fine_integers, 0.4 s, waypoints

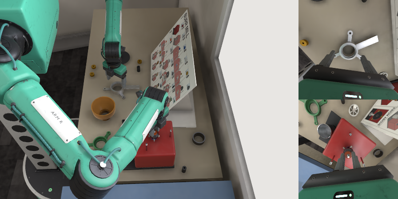R 499 -220 918, 0 -1 -100, 70 71 0, 22. L 326 145 804, -1 -1 -100, 81 -58 0, 86. Base. Camera 457 -802 1887, 2 61 -79, 100 -3 0
49902,-22033,91811,11867,29041,-79,2223,32578,14529,80353,27896,14350,-129,8584,0,0,0

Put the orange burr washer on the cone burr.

49902,-22045,91744,11868,29043,-93,3455,32578,14523,80352,27893,14348,-136,8584,-2,3,2
